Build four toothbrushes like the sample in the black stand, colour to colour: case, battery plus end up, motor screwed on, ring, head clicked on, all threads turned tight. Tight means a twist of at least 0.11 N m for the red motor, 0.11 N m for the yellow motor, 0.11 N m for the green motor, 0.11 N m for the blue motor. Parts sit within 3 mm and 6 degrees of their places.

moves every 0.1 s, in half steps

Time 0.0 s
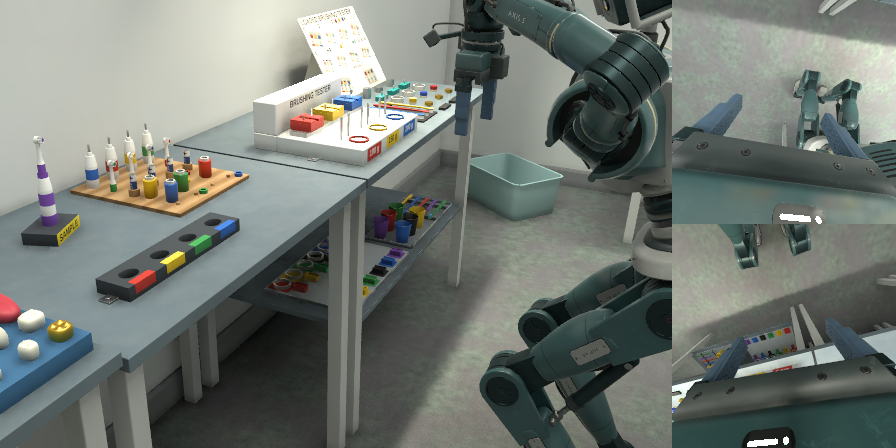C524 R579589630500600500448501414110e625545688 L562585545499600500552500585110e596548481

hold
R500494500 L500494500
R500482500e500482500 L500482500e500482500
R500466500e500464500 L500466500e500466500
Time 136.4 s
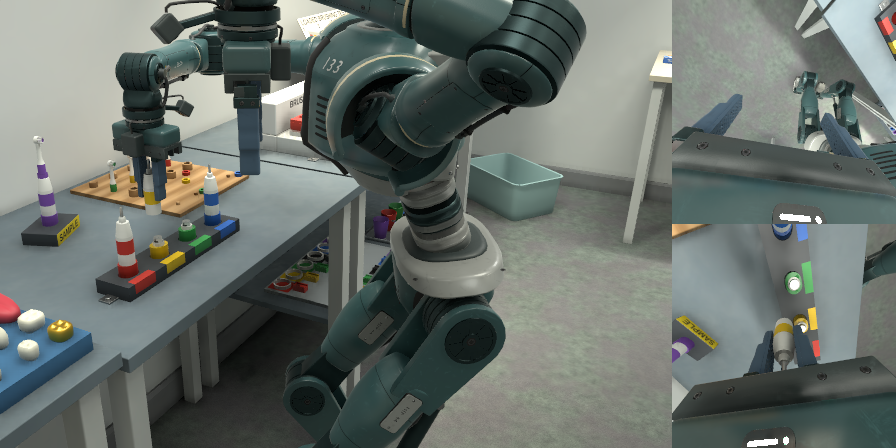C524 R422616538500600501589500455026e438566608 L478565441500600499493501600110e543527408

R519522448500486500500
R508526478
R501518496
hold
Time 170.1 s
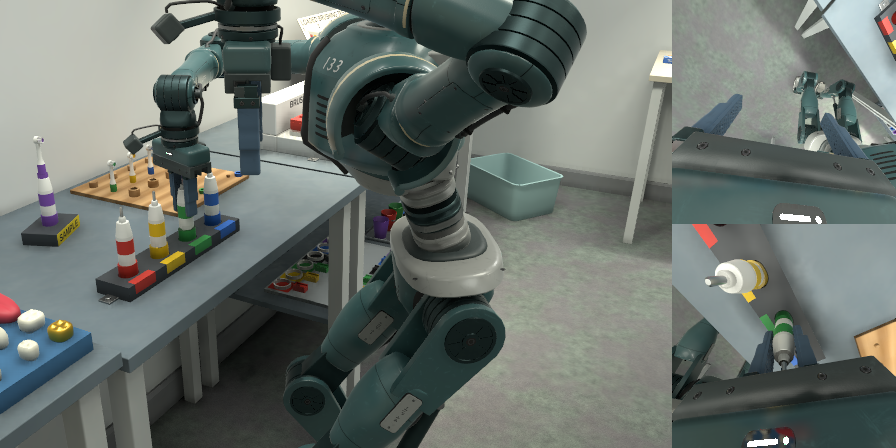C524 R435627546500600500433500575026e443569620 L478565441500600499493501600110e543527408

R500504500500616500500e500502500
R500502500500616500500
R500502500500616500500
R500502500500616500500
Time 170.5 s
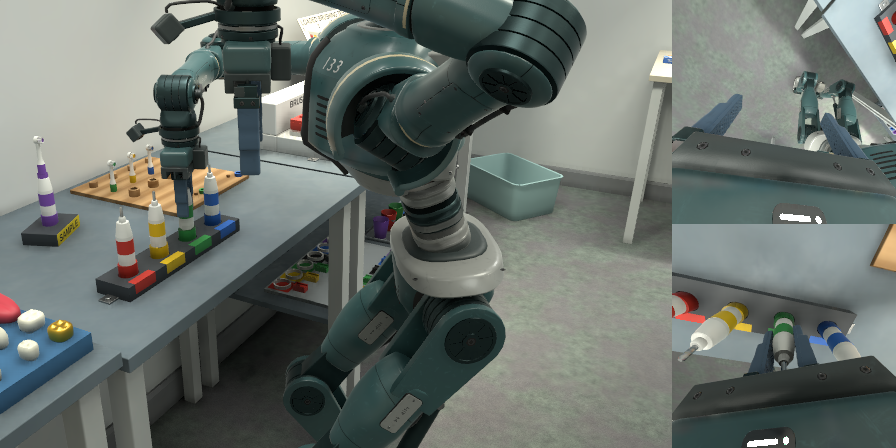C524 R435627546500600500502500600026e443569621 L478565441500600500493500600110e543527408

R500502500500616500500
R500502500500616500500
R500502500500612500500e500502500
R500504500500602500500
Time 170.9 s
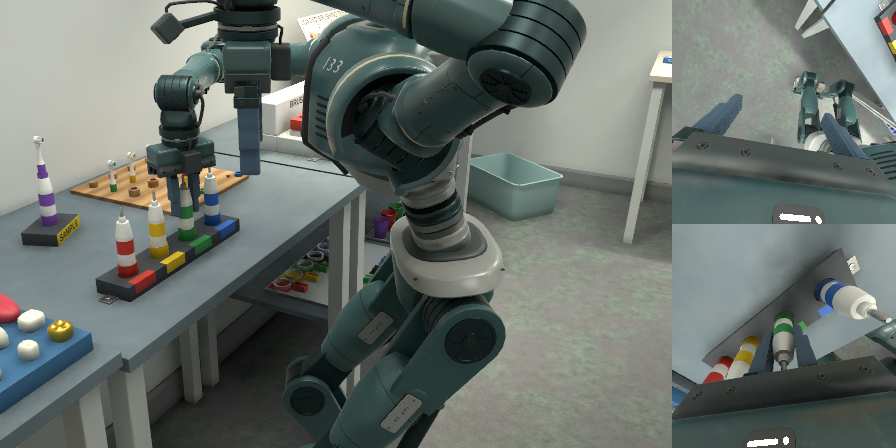C524 R434627546500600500577500564026e443571621 L478565441500600499493500600110e543527408

R500502500500588500500
R500502500500552500500
R500502500500518500500
hold
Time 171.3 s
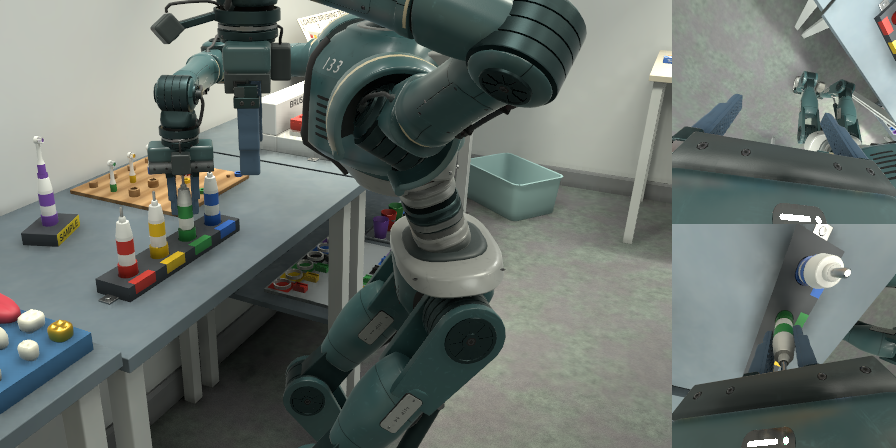C524 R434627546500600500598500518026e443571620 L478565441500600499493500600110e543527408

hold
R500504500500464500510
R500502500500424500500
R500502500500398500500
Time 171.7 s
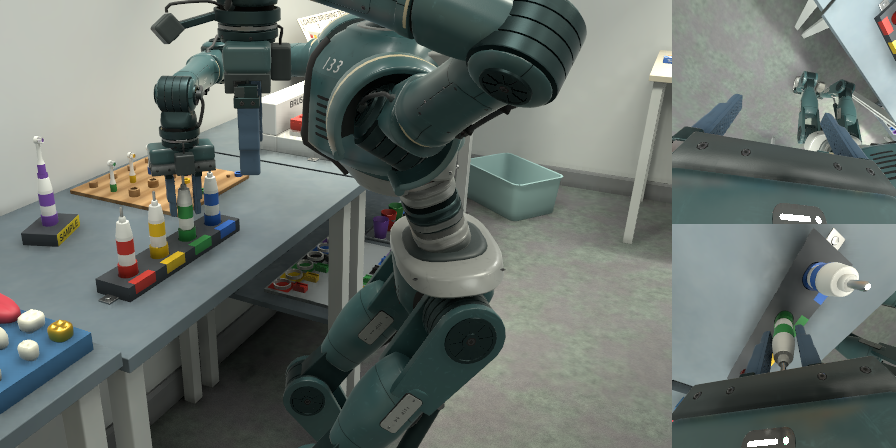C524 R435627546500600500591500542036e443572620 L478565441500600499493500600110e543527408

R500498500500388500500
R500498500500384500500e498488496
R500498500500382500500
R500500500500382500500
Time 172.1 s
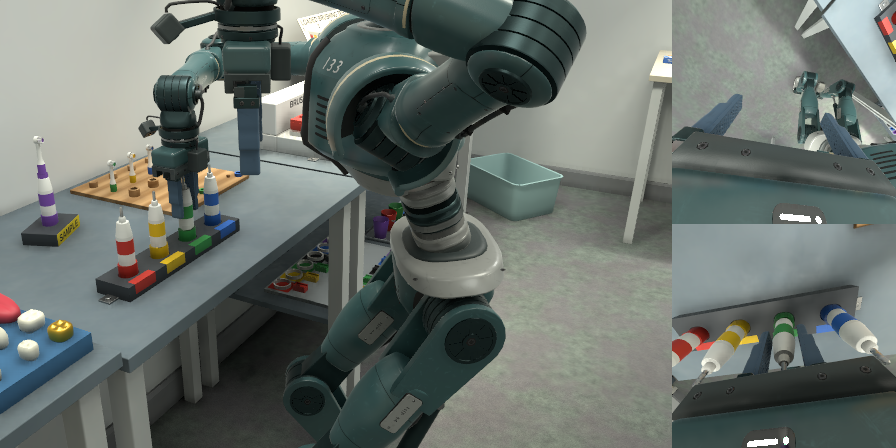C524 R435627546500600500528500596036e443570620 L478565441500600499493500600110e543527408

R500500500500382500500
R500498500500382500500
R500498500500382500500
R500498500500382500500e498486499
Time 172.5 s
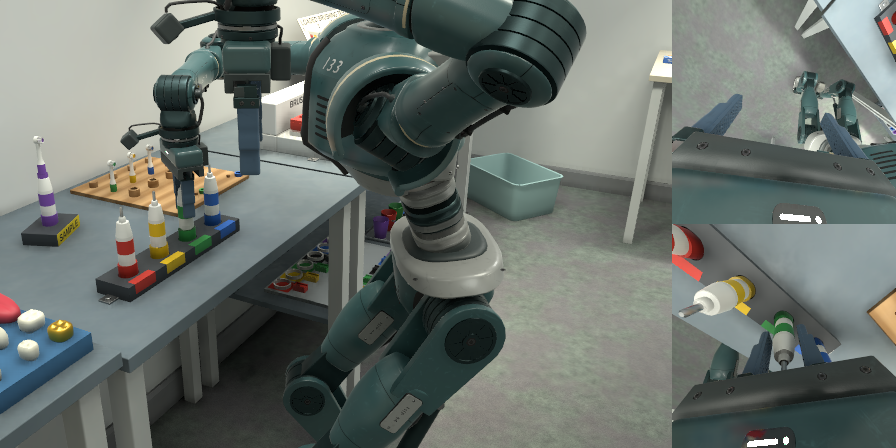C524 R435627546500600500454500589036e443569620 L478565441500600499493500600110e543527408

R500500500500382500500
R500500500500382500500
R500498500500382500500
R500498500500382500500
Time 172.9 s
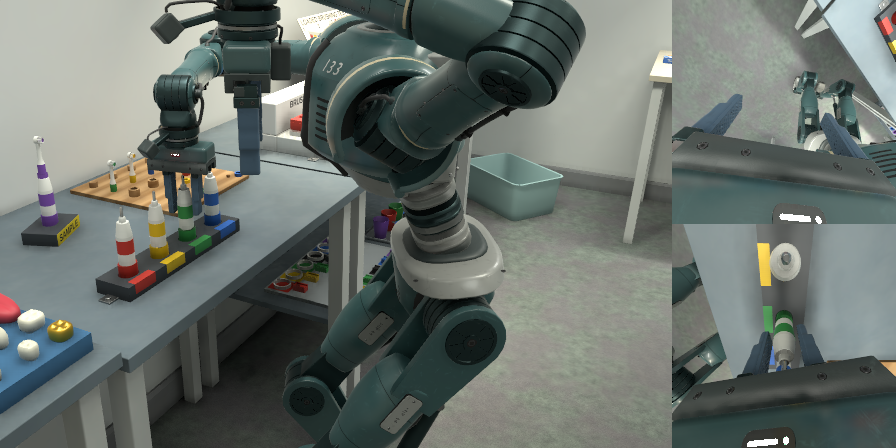C524 R435627546500600501401500511036e443567620 L478565441500600499493500600110e543528408

R500498500500382500500
R500500500500382500500
R499500502500382500500e500490500
R500500500500382500500
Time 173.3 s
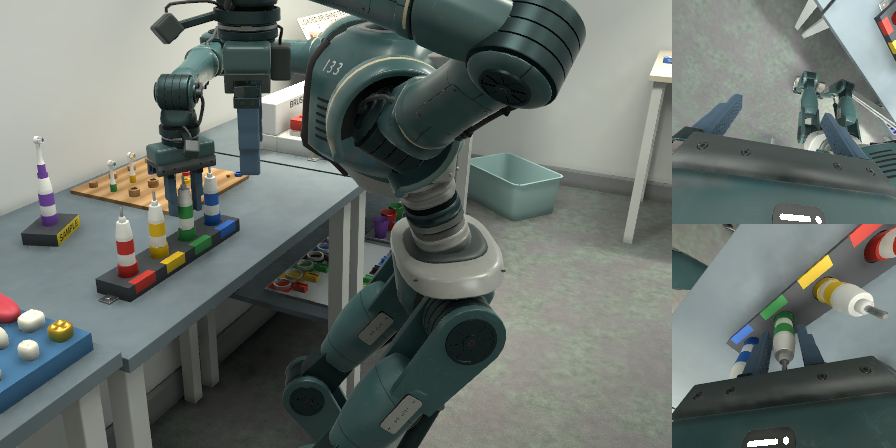C524 R435626546500600500428500430036e443567620 L478565441500600499493501600110e543528408

R500500500500384500500
R500500500500382500500
R500500500500384500500
R500500500500394500500
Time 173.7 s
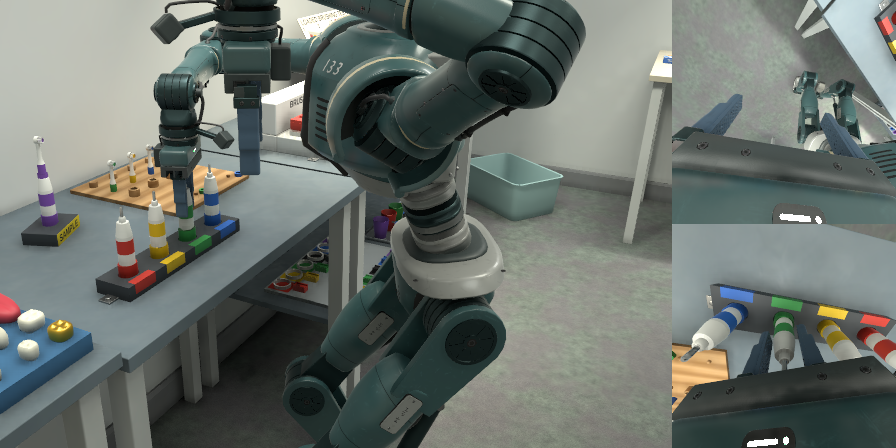C524 R435626546500600500506500400036e443566621 L478565441500600499493501600110e543528408

R500500500500418500486
R500500500500484500500
R500500500500552500500e500494500
R500500500500594500500
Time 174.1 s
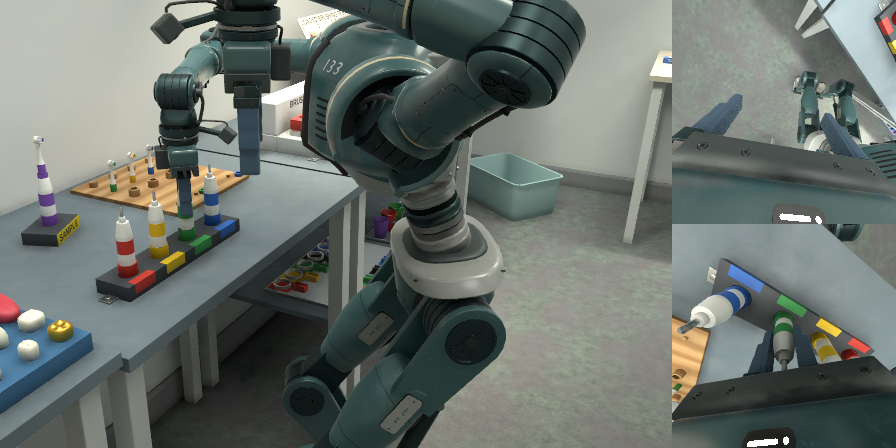C524 R435626546500600500522500402026e443566621 L478565441500600499493501600110e543528408

R500502500501610498500
R500502500501616498500
R500502500500618500500
R500502500500620500500
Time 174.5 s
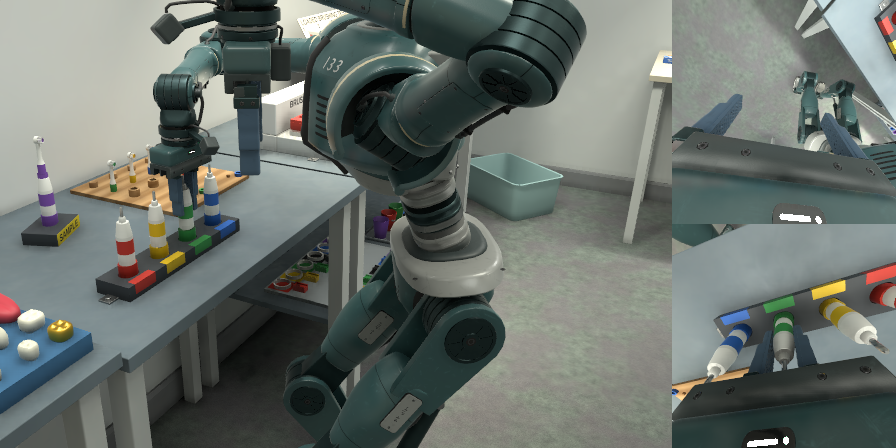C524 R434626546500600500451500413026e443567620 L478565441500600499493501600110e543527408

R500502500500620500500e500500503
R500502500500618500500
R500502500500618500500
R500502500498618499500
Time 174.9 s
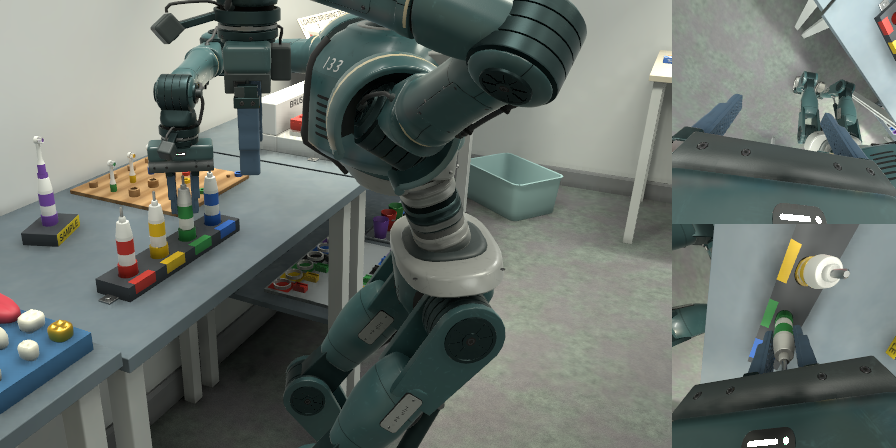C524 R434626546500600501400500493026e443567620 L478565441500600499493501600110e543527408

R500502500498618499500
R500502500500618500500e500500503
R500502500500618500500
R500502500500618500500
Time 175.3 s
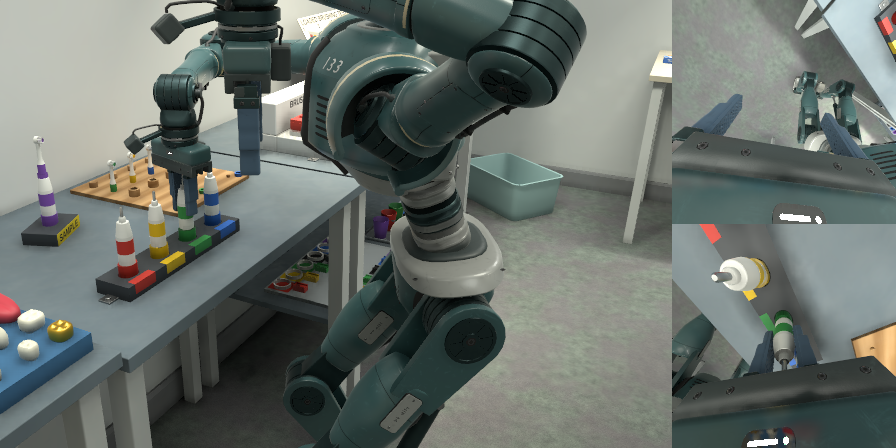C524 R434626546500600501430500572026e443568620 L478565441500600500493500600110e543527408

R500502500500618500500
R500502500500618500500
R500502500500618500500e500502500
R500502500500618500500
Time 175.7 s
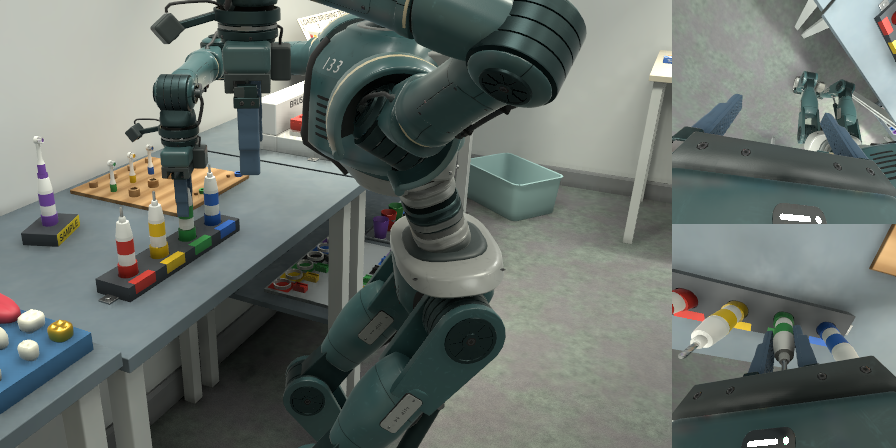C524 R434626546500600501499499600026e443569620 L478565441500600500493500600110e543527408

R500502500500618500500
R500502500500618500500
R500502500500616500500
R500502500500606500500
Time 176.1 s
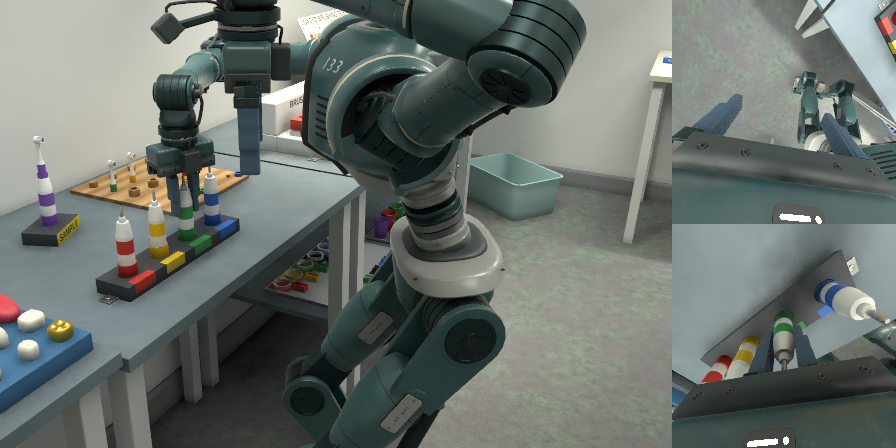C524 R434627546501600500582499557026e443571620 L478565441500600499493500600110e543527408

R500502500500590500500e500498500
R500502500500554500500
hold
hold
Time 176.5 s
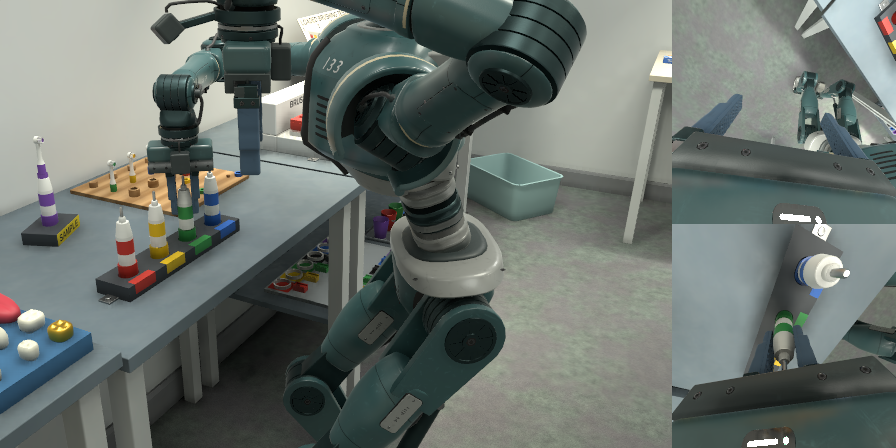C524 R434627546501600500598499518026e443571621 L478565441500600499493501600110e543527408

hold
R500502500500464500510
R500502500500424500500
R500502500499396502500
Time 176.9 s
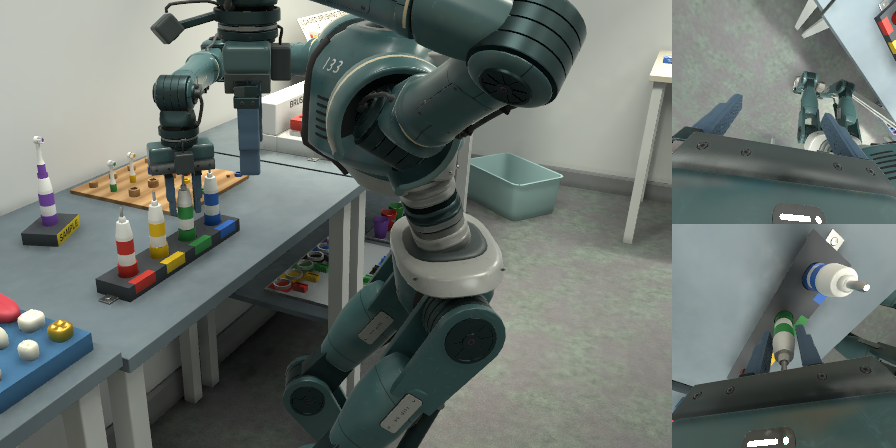C524 R435627546501600500590499543036e443571621 L478565441500600499493500600110e543527408

R500500500499386502500
R500500500502382501500
R500500500502380501500
R500500500500380500500
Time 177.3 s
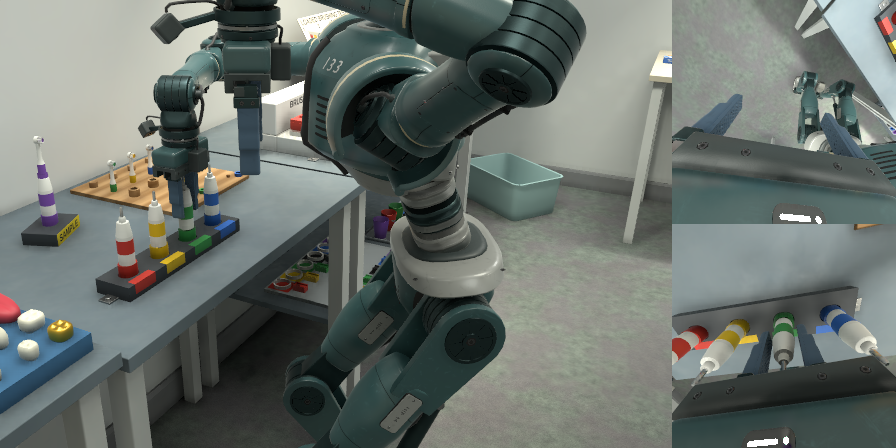C524 R435627546500600501526499596036e443570620 L478565441500600499493500600110e543527408

R500498500500380500500e500490503
R500498500500380500500
R498500499500378500500
R500500500500378500500
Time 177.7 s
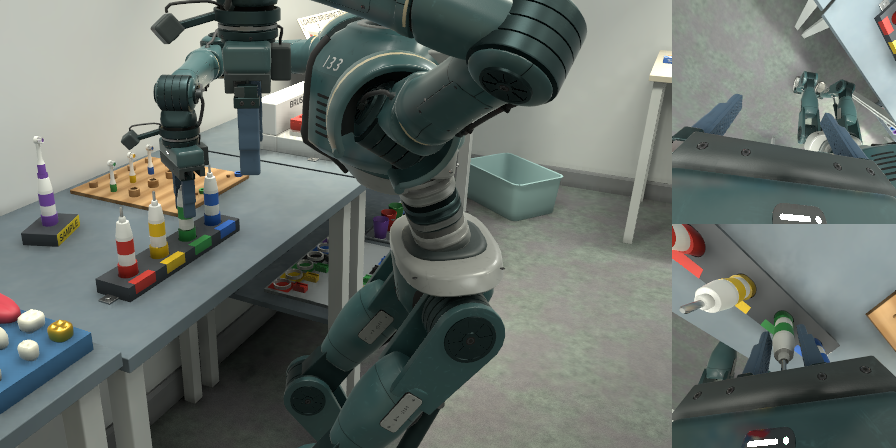C524 R435627546500600500441500581036e443569620 L478565441500600499493501600110e543527407

R500500500500380500500
R500500500500380500500
R500500500500380500500
R500500500500380500500e498488499
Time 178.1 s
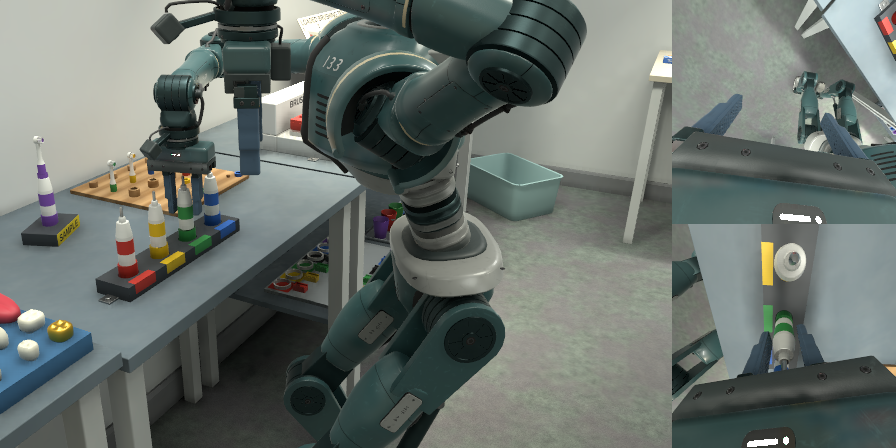C524 R435627546500600500400500505036e443568620 L478565441500600500493500600110e543527407

R500500500500380500500
R500498500500380500500
R500498500500380500500
R500500500500380500500
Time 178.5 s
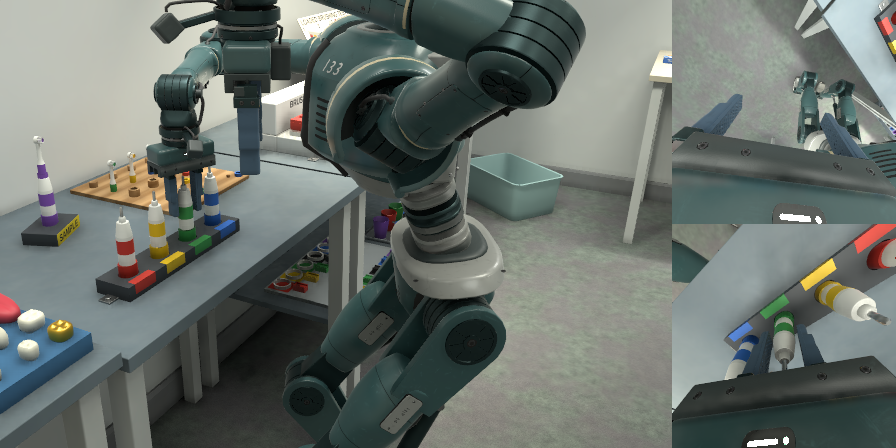C524 R435627546500600500433500426036e443567620 L478565441500600499493500600110e543528408

R500502500500382500500
R500500500500392500500e500492500
R500500500500416500486
R500500500500482500500
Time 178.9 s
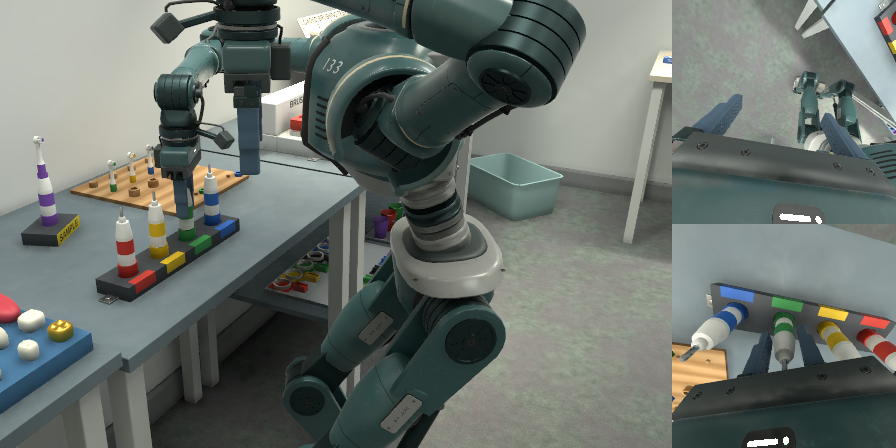C524 R435627546500600500504500400036e443566621 L478565441500600499493501600110e543527408

R500502500500552500500
R499500502500598500500
R500500500500614500500
R500502500500618500500
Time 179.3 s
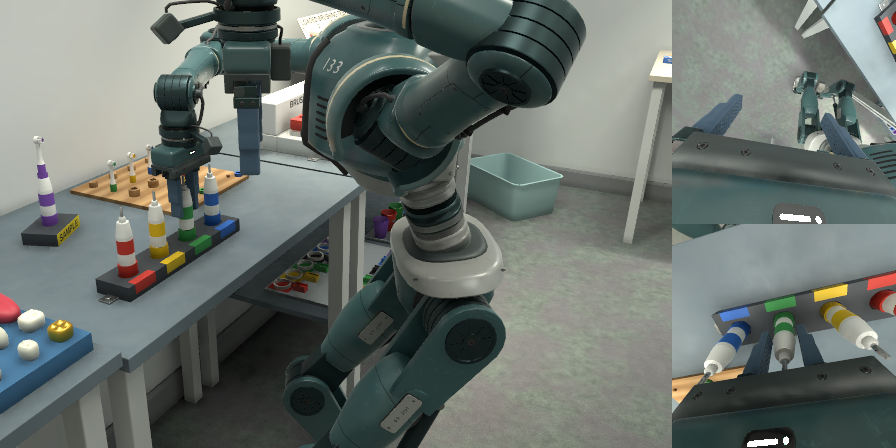C524 R434627546500600500448500415031e443567621 L478565441500600499493500600110e543528408

R500502500500620500500e500502500
R500502500500622500500
R500502500500620500500
R500502500500620500500
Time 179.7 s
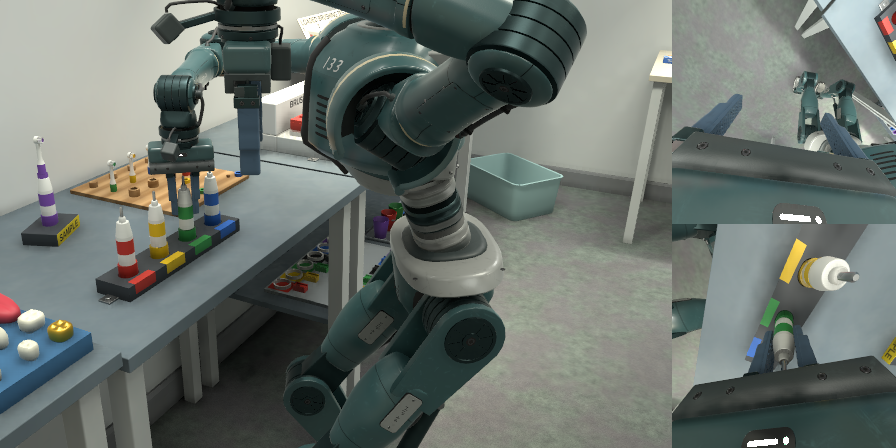C524 R435627546500600501403500476026e443568620 L478565441500600499493501600110e543527408

R500502500500622500500e500500503
R500502500500620500500
R500502500500620500500
R500502500500620500500
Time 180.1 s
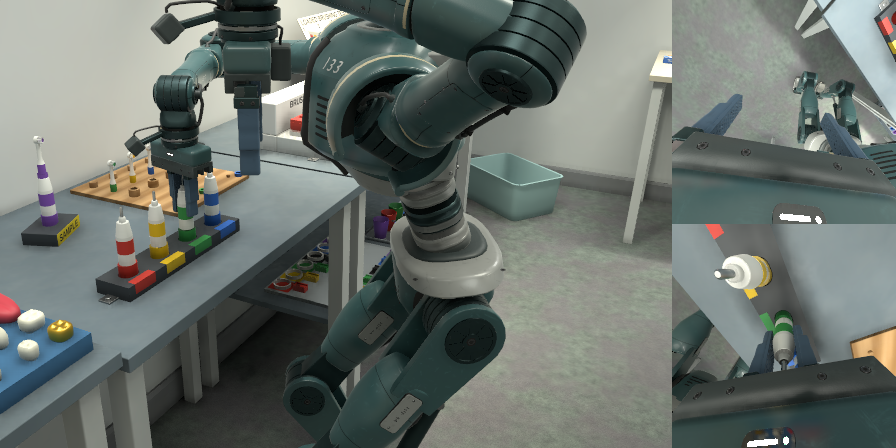C524 R435627546500600501420500560026e443568620 L478565441500600500493500600110e543527408

R500502500500622500500
R500502500500622500500
R500502500500620500500e500500500
R500502500500620500500
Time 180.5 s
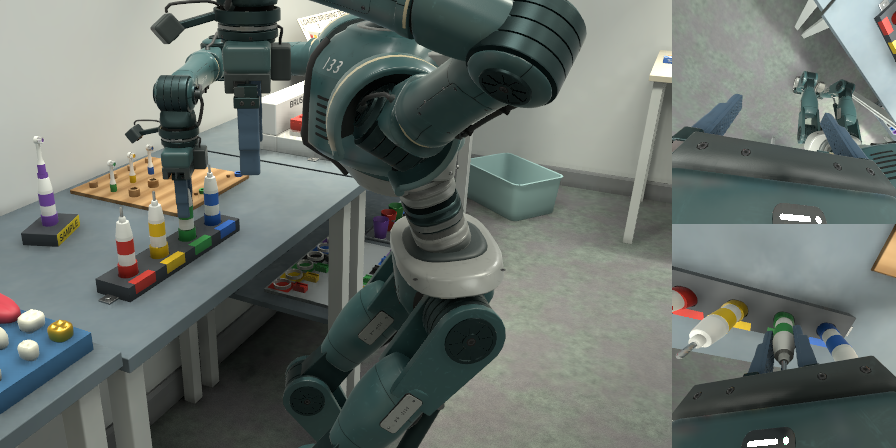C524 R435627546501600500508500600026e443570621 L478565441500600499493500600110e543528408

R500502500500620500500
R500502500500622500500
R500502500500618500500
R500502500500608500500
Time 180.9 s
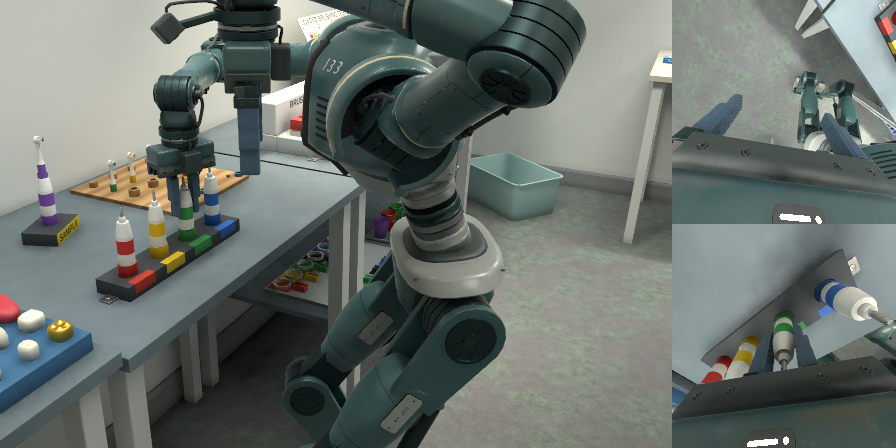C524 R435627546500600500582500557026e443571621 L478565441500600499493500600110e543528408

R500502500500592500500
R500502500500554500500
R500502500500520500500
hold
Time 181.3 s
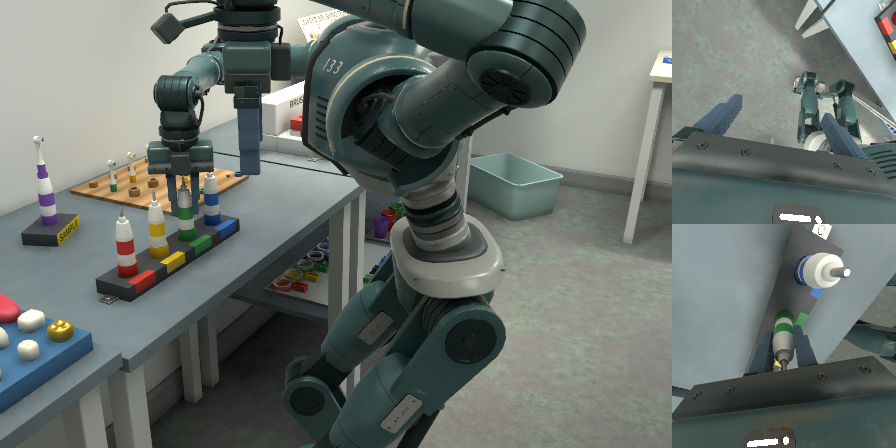C524 R434627546500600500599500516026e443572621 L478565441500600499493500600110e543528408

hold
R500502500500462500510e498490496
R500502500500422500500
R500502500500396500500
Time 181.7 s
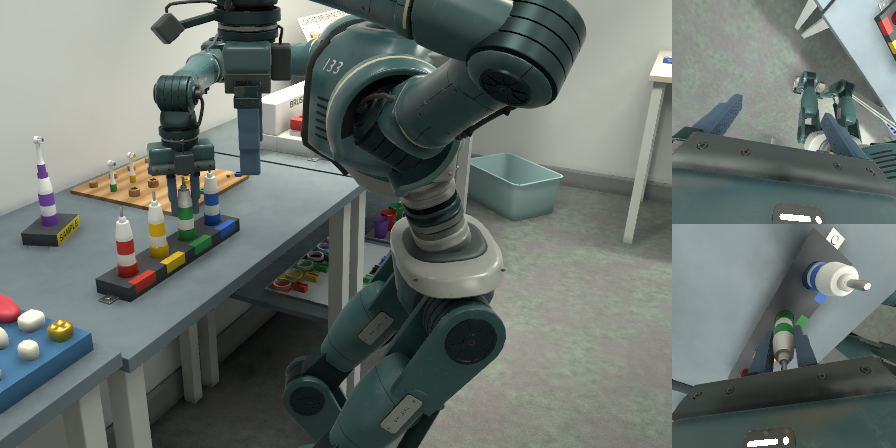C524 R435627546500600500591500542026e443571621 L478565441500600499493500600110e543528408

R499502502500386500500
R499502502500380500500
R500502500502378501500
R500500500500378500500
